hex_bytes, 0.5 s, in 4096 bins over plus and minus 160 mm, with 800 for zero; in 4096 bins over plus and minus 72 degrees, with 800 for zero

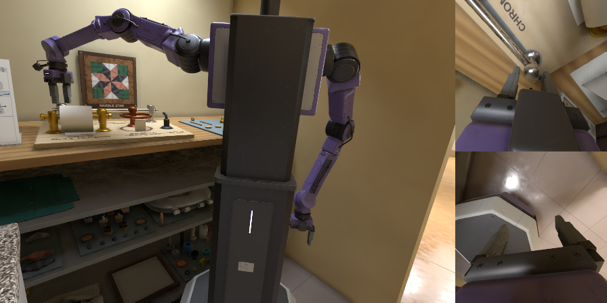R 369 662 942, 0 100 0, 100 0 -10, 94. L -702 110 1033, 1 100 0, -24 0 -97, 47. Base. Camera 1082, 2 27 96, 100 -7 0

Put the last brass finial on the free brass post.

800800800800800800000BCB42174182B8175F174C800800800
